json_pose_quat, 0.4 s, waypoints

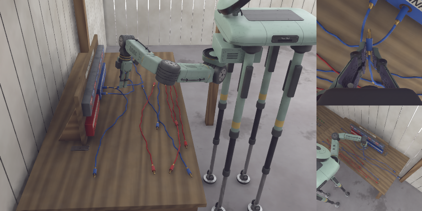R 715 -65 86, 15 9 -98, 47 -88 -1, 12. Base. Camera 605 1427 938, -5 -83 -56, -100 5 1
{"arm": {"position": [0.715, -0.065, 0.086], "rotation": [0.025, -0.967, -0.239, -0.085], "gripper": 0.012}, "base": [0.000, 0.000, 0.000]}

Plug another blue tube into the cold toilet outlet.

{"arm": {"position": [0.744, -0.139, 0.084], "rotation": [0.006, -0.995, -0.038, -0.088], "gripper": 0.000}}
